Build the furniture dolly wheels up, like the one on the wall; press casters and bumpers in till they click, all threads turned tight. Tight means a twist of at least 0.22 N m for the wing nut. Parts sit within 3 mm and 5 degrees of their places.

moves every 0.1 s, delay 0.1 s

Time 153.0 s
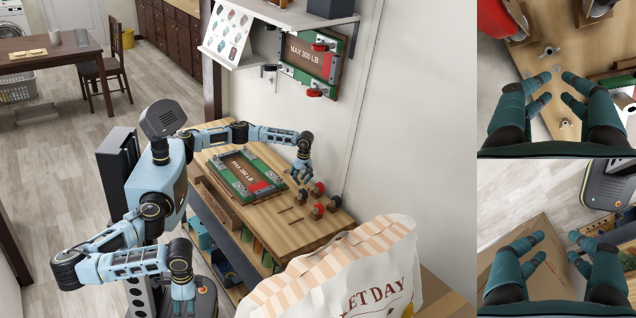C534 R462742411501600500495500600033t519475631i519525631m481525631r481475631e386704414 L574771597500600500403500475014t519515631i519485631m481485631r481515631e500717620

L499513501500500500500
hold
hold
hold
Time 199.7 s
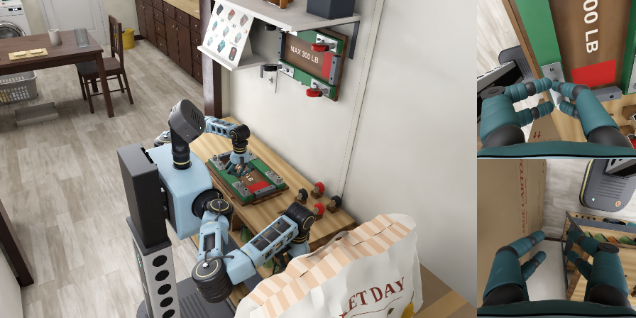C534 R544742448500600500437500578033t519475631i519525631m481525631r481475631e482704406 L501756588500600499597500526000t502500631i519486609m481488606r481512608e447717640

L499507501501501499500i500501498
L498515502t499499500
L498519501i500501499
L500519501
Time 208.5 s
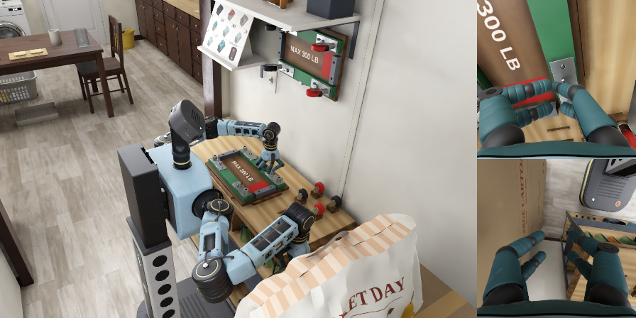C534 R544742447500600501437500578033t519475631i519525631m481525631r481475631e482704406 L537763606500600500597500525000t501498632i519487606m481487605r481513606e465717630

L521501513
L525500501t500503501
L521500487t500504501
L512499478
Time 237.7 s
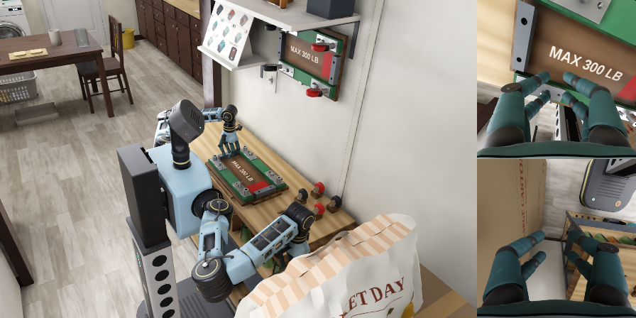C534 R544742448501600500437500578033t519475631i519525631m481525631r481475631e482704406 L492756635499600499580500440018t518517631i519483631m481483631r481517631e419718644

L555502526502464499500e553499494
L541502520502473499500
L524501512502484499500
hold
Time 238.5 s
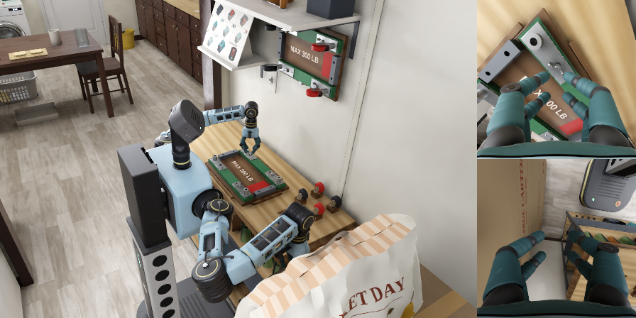C534 R544742448500600500437500578033t519475631i519525631m481525631r481475631e482704406 L515757645499600500599501486019t519517631i519482631m481483631r481517631e441718642

L503509502500480499500
L503514501500480499500
L501517501
L500515500
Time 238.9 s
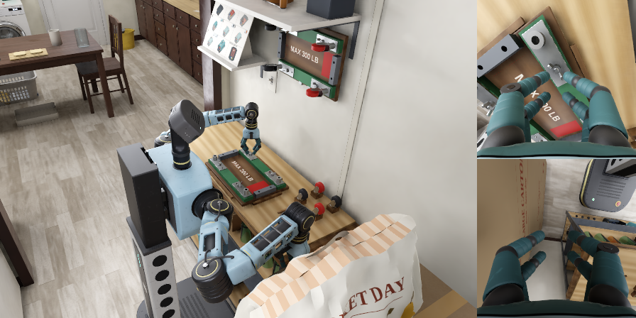C534 R544742448500600500437500578033t519475631i519525631m481525631r481475631e482704406 L516759646500600500600500501019t519517631i519482631m481483631r481517631e441719642

L499511500500502500500
L496507500500521500500
L492503501501541500500
L490501502501558499500
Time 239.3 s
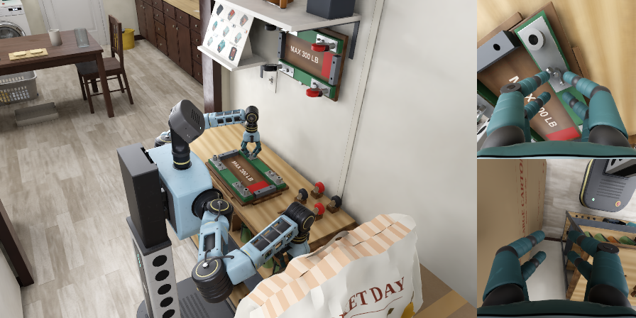C534 R544742448500600500437500578033t519475631i519525631m481525631r481475631e482704406 L516763646500600500600500500019t519517631i519482631m481483631r481517631e441721642

L489500504500565499500
L490500507500568500500
L491500508500567500500
L493500509501563500500
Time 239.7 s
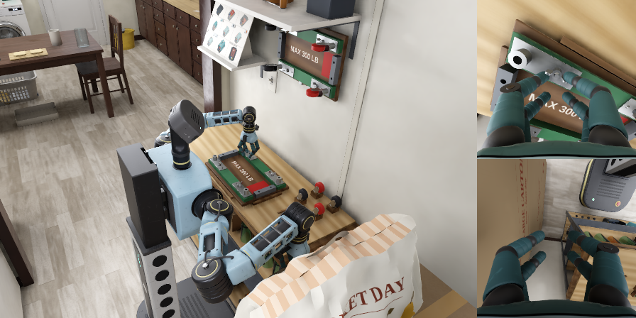C534 R544742448500600500437500578033t519475631i519525631m481525631r481475631e482704406 L513764646501600500578500438020t519518631i519482631m481483631r481517631e437720643

L495500509500556500500i500501499
L497500508500548500500
L498500507500541500500
L499499505500533500500t499498499
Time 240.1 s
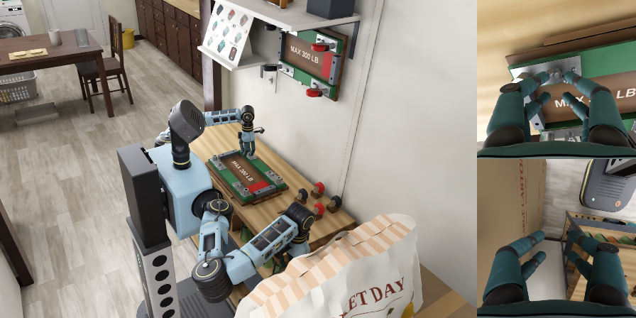C534 R544742448500600500437500578033t519475631i519525631m481525631r481475631e482704406 L512764649500600500525500403020t519519632i519482631m481483631r481517631e436720643

L499499504501526500500
L499499503500517500500
Lt499497499i500501500
hold
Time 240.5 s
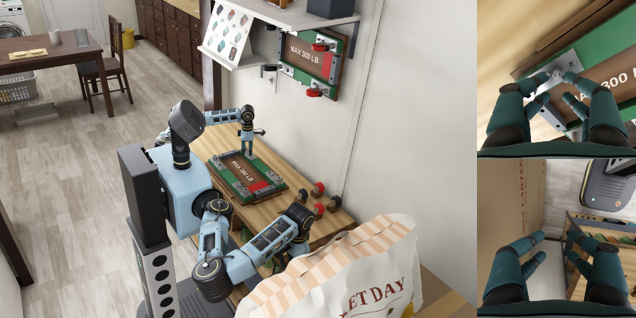C534 R544742448500600500437500578033t519475631i519525631m481525631r481475631e482704406 L511764651500600500493500400021t519519631i519482631m481483631r481517631e436719643

hold
hold
L499499499500491500500t499496499
L499497497500482500500
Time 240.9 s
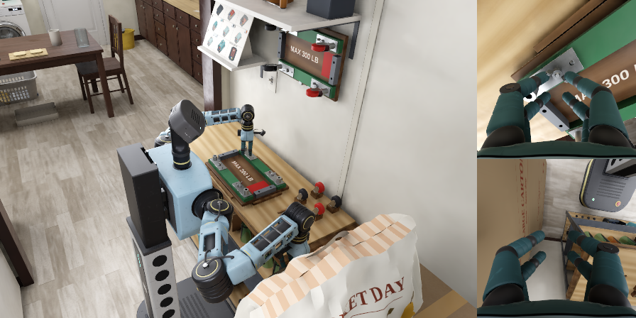C534 R544742448500600500437500578033t519475631i519525631m481525631r481475631e482704406 L511764651500600500491500400021t519519631i519482631m481483631r481517631e436719643

L499488497500482500500t498496499
L499479498500488499500t499496499i500501500
L503478500500492499500
L508483501500492500500t500499500
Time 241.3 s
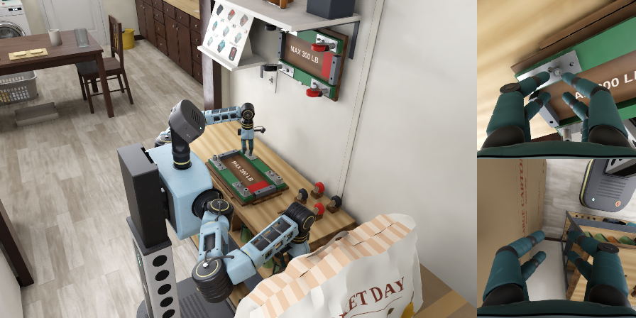C534 R544742448500600500437500578033t519475631i519525631m481525631r481475631e482704406 L512760650501600500508500400017t518516630i519483631m481483631r481517631e436719643

L520491504500485500500t501502501
L529495506500480500500i500499500
L525498505500482500500
L515499503t500501500
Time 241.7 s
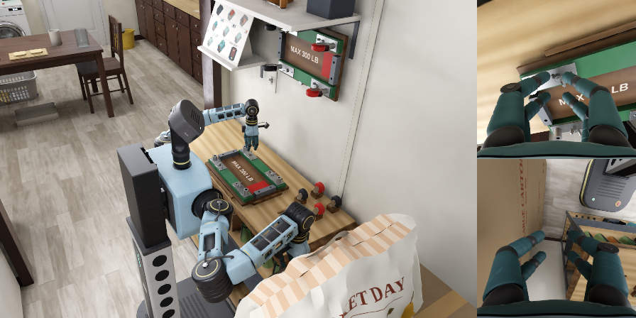C534 R544742448500600500437500578033t519475631i519525631m481525631r481475631e482704406 L518757651500600499524499403018t518517631i519483631m481483631r481517631e442717642

hold
L500499500
hold
hold
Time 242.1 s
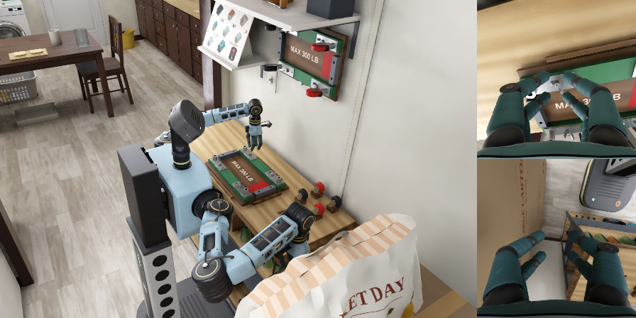C534 R544742448500600500437500578033t519475631i519525631m481525631r481475631e482704406 L521757652500600500530499405019t518517631i519482631m481483631r481517631e446717640

L499505499501499500500
L499510499
L499515499
L499516500
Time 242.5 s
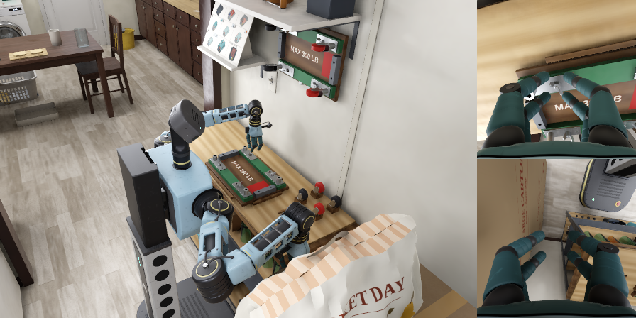C534 R544742448500600500437500578033t519475631i519525631m481525631r481475631e482704406 L521758651500600500531500405019t518517631i519482631m481483631r481517631e446717640

L499515500
L499511500500502500500
L500507498500513500500
L500503496500526500500
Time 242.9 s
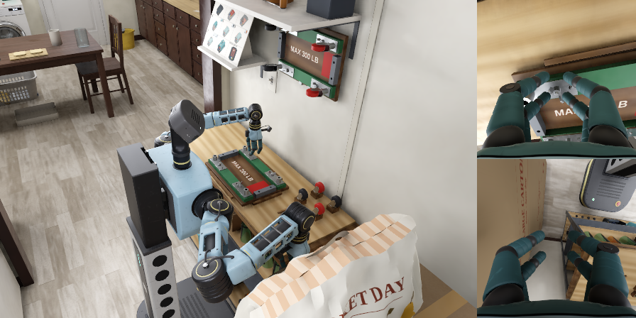C534 R544742448500600500437500578033t519475631i519525631m481525631r481475631e482704406 L521763652500600500530500405019t518517631i519482631m481483631r481517631e446719640

L500501494500533500500
L499500494500534500500
L499500495500530500500
L499500496500525500500
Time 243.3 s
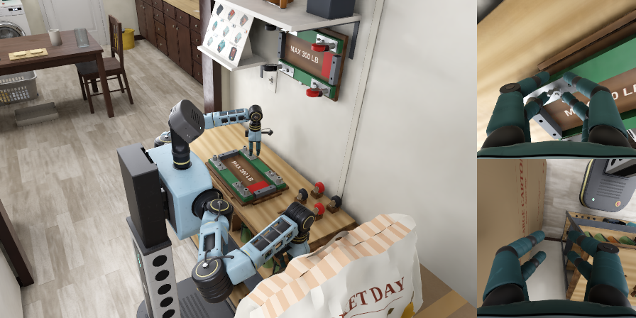C534 R544742448500600500437500578033t519475631i519525631m481525631r481475631e482704406 L521764650500600501497501400019t518517631i519482631m481482631r481518631e446719640

L499500497500520500500
L499500497500516500500
L499500498500511500500m500502499
Lr500498499
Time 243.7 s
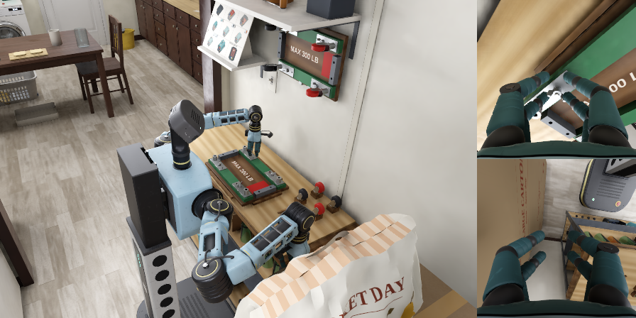C534 R544742448500600500437500578033t519475631i519525631m481525631r481475631e482704406 L521764649500600501475501403019t518517631i519482631m481481631r481519631e445719641

hold
Lm500503499
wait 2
L500499501500489499500m500504499r500497499
L500496503500479499500
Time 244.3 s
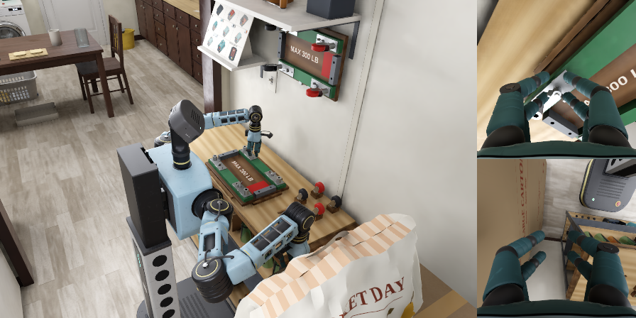C534 R544742448500600500437500578033t519475631i519525631m481525631r481475631e482704406 L521764649500600501472501404019t518517631i519482631m481481631r481519631e445719641

L500489503500479499500
L500481501500486500500
L501478496500489500500m500503500r500498500
L504481490500484500500m500501500r500500501
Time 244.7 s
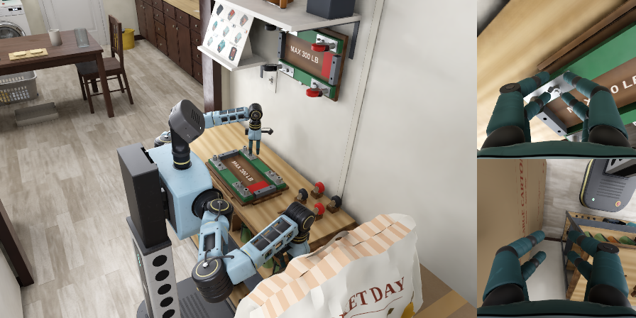C534 R544742448500600500437500578033t519475631i519525631m481525631r481475631e482704406 L521760650501600501493501400019t518517631i519482631m481484630r481516630e446719641

L509487479500469500500m500499501r500501501
L514492469500453500500m500498500
L518495461500441500500r500501500
L519497457500436499500
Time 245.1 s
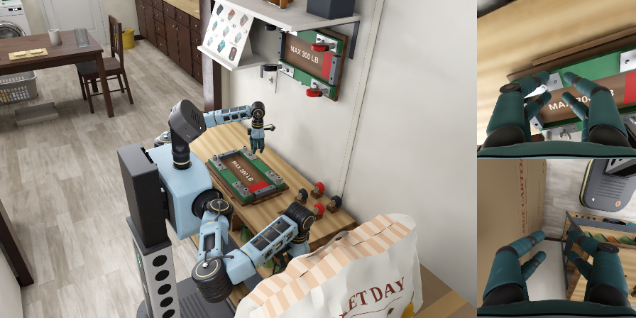C534 R544742448500600500437500578033t519475631i519525631m481525631r481475631e482704405 L524756643500600501528501404019t518517631i519482631m481483631r481517631e449717639

L520499456499434499500m500499500
L519500457499433499500
L520501457499433499500
L519502457499434500500
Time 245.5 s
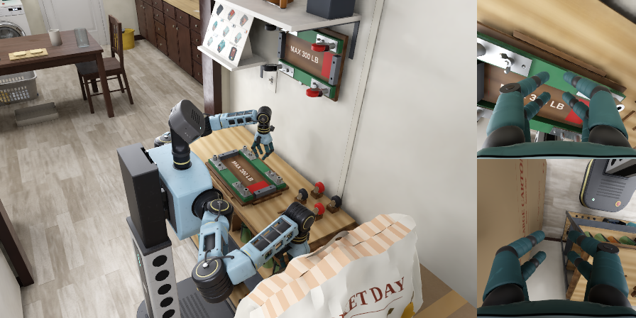C534 R544742448500600500437500578033t519475631i519525631m481525631r481475631e482704406 L531756629501600501585500447019t518517631i519482631m481483631r481517631e455718636

L519502458499437500500e524497485
L517502461500441500500e521493486
L514501469500452499500e516492489
L509501478500464499500
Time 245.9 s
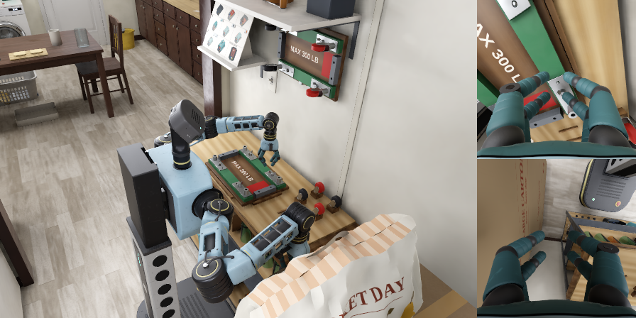C534 R544742448500600500437500578033t519475631i519525631m481525631r481475631e482704406 L537757615500600501599500514019t518517631i519482631m481482631r481517631e463718631

L505501487499478499500
hold
hold
hold
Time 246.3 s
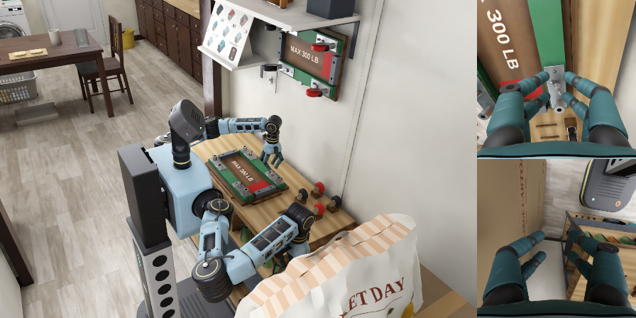C534 R544742448500600500437500578033t519475631i519525631m481525631r481475631e482704406 L539757611501600501592499538019t518517631i519482631m481482631r481517631e466717629

hold
L500503502500512500500
L501508503500521501500
L501513503500521501500
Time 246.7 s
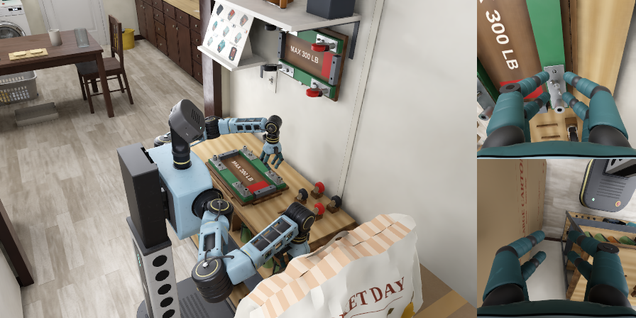C534 R544742448500600500437500578033t519475631i519525631m481525631r481475631e482704406 L539757611500600500594499533019t518517631i519482631m481482631r481517631e466717629

L500515502
L499514501
L499511500500504500500
L502507500500519500500
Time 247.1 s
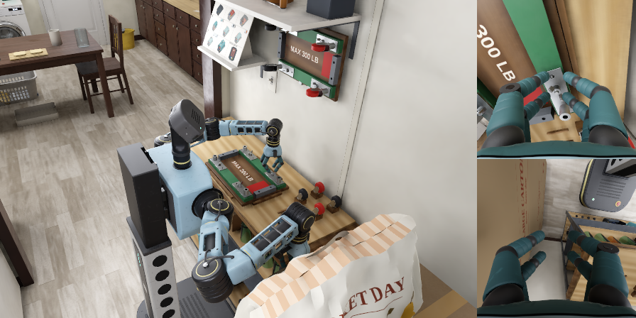C534 R544742448500600500437500578033t519475631i519525631m481525631r481475631e482704406 L540762611499600500598500519019t518517631i519482631m481482631r481517631e466719629

L505504500500536500500
L507501500500551499500
L508500498500557499500
L508499497500559499500
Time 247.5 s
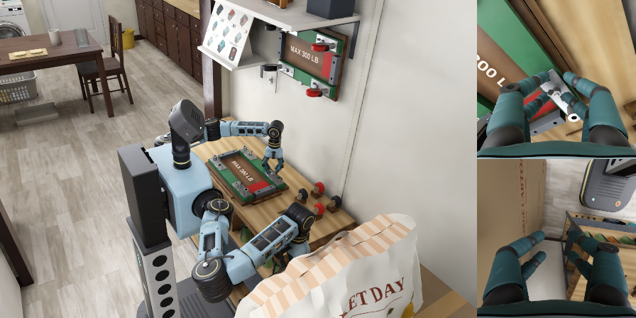C534 R544742448500600500437500578033t519475631i519525631m481525631r481475631e482704406 L542764611499600500598501480019t518517631i519482631m481482631r481518631e468719628

L507499496500559500500
L506499495500555500500m500501500
L504499495500550500500
L503500495500542500500
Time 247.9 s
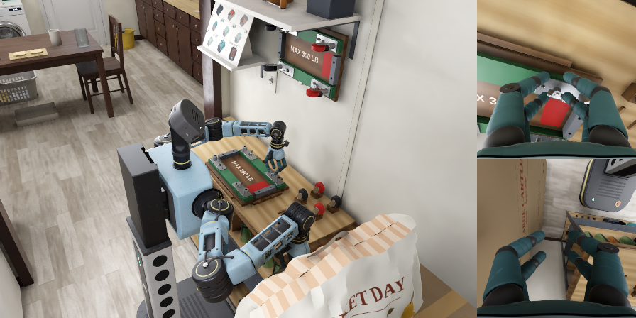C534 R544742448500600500437500578033t519475631i519525631m481525631r481475631e482704406 L544764610499600500567501426019t518517631i519482631m481482631r481518631e470718626

L501500495499536500500
L501500496499529500500m500502500
L500499497499523500500r500498499
L499499498500515499500
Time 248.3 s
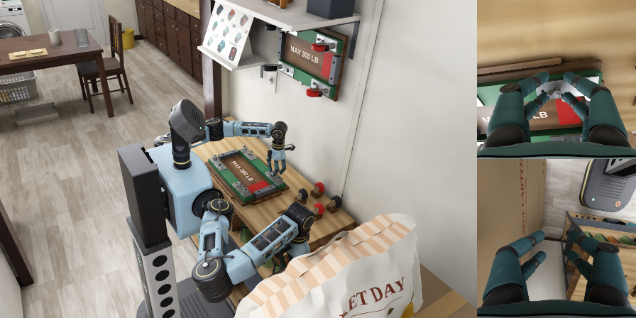C534 R544742448500600500437500578033t519475631i519525631m481525631r481475631e482704406 L545764608499600500534500406019t518517631i519482631m481481631r481519631e471717625

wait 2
Lr500497499
Lm500503499
hold
L499500499500505500500r500496499
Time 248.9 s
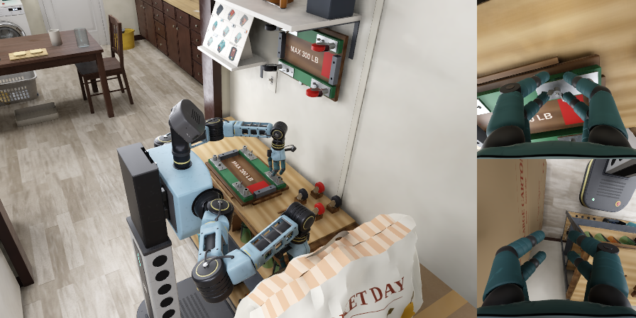C534 R544742448500600500437500578033t519475631i519525631m481525631r481475631e482704406 L545764608500600500525500403019t518517631i519482631m481481631r481519631e471717625

L499500498500513500500
L499500497500519500500m500503499
L499499497500520500500m500504499r500496499
L499499498500516500500
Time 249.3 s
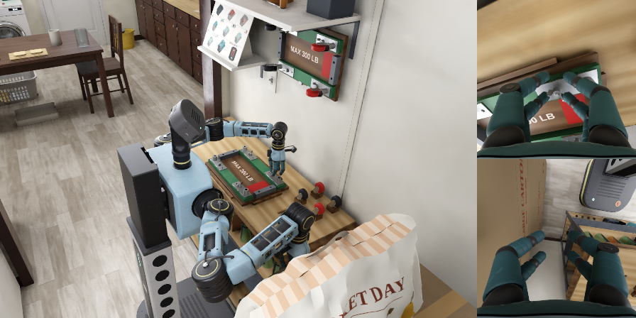C534 R544742448500600500437500578033t519475631i519525631m481525631r481475631e482704406 L546764608500600500516500401019t518517631i519482631m481481631r481519631e471717625

L498499499500510500500
Lr500495499
L498500500m500505499
hold
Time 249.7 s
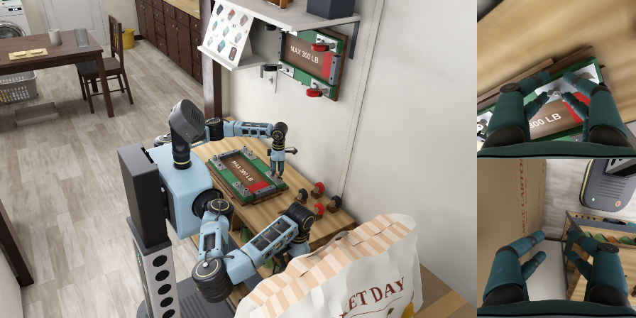C534 R544742448500600500437500578033t519475631i519525631m481525631r481475631e482704406 L546764607500600501503501400019t518517631i519482631m481481631r481519631e471716625

hold
L498499502500489500500m500506499r500494499
L498497504500478500500
L498490504500477500500
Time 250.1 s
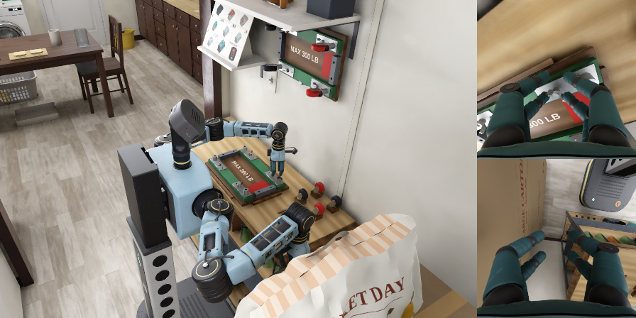C534 R544742448500600500437500578033t519475631i519525631m481525631r481475631e482704406 L546763607500600501508501400019t518517631i519482631m481482632r481518632e471716625

L497483503r500495498
L496480500
L491482497500500500500m500501499
L476486489500505500500m500497500r500502500
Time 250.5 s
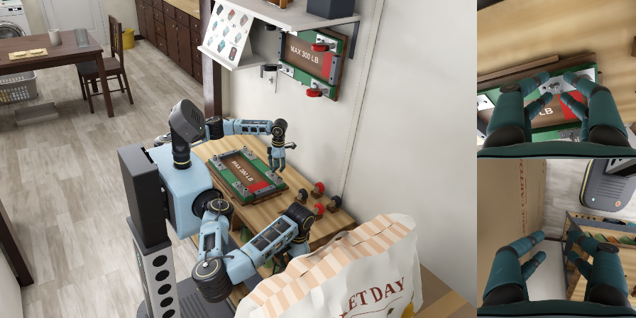C534 R544742448500600500437500578033t519475631i519525631m481525631r481475631e482704406 L545759608500600501525501403019t518517631i519482631m481486631r481514630e471715625

L457489480499510500500r500504501
L441493473499514500500m500496501
L431496469499516500500
L427499466500516501500
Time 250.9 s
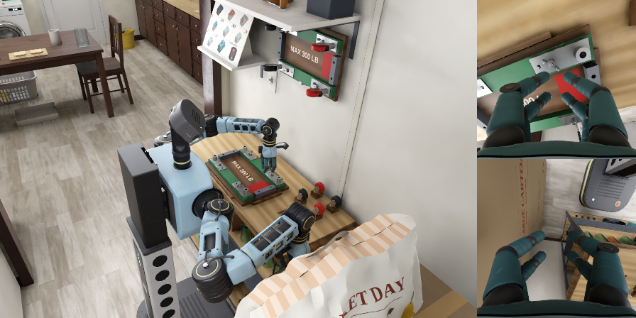C534 R544742448500600501437500578033t519475631i519525631m481525631r481475631e482704406 L532756602501600500514500401019t518517631i519482631m481483631r481516631e464715631

L427501466500516501500
L430502467500516502500
L435502470499515502500
L446503475499512502500
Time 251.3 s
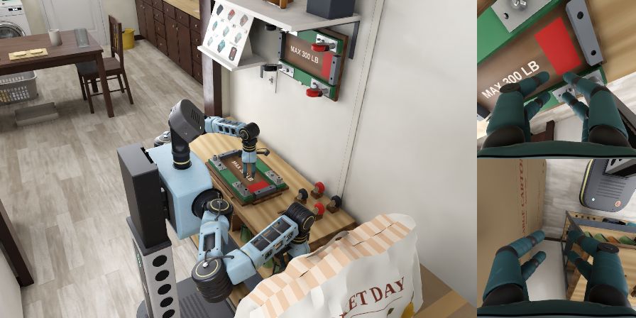C534 R544742448500600501437500578033t519475631i519525631m481525631r481475631e482704406 L510756591501600501497501400019t518517631i519482631m481482631r481517631e453717638

L460503482499509501500
L476502489
L488501495499503501500
L495500498
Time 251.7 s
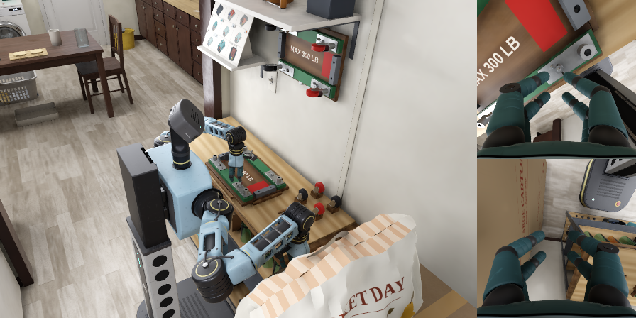C534 R544742448500600500437500578033t519475631i519525631m481525631r481475631e482704406 L497756586501600501487501401019t518517631i519482631m481482631r481517631e447718640

hold
hold
L499505497500488500500
L499510495500479500500
